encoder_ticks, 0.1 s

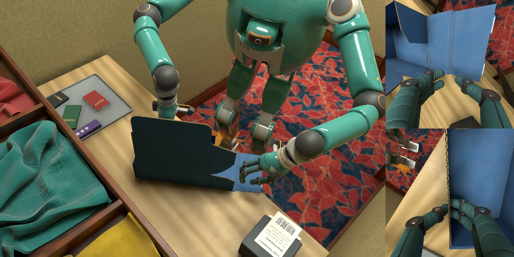R joints 95 40 -64 72 79 -91 28, 593 -108 828, 0 0 -100, 92 39 0, 0, tips 0 -8 144, 12 6 145, -12 5 146. L joints 66 50 -28 79 80 -78 -40, 615 196 818, 19 -47 -86, -33 80 -51, 20, tips 0 19 145, 12 -18 147, -12 -18 147. Torso joints 417. Base. Camera 1145 279 1669, -56 -30 -77, -50 87 2
3127,2501,1319,2863,2949,1018,2366,0,0,-8,144,12,6,145,-12,5,146,2798,2619,1724,2950,2955,1163,1594,20,0,19,145,12,-18,147,-12,-18,147,417,0,0,2048

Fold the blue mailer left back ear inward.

3122,2496,1316,2853,2947,1024,2362,0,0,17,130,12,-12,136,-12,-16,135,2864,2583,1710,2798,2956,1153,1506,20,0,18,146,12,-19,147,-12,-17,147,416,0,0,2048
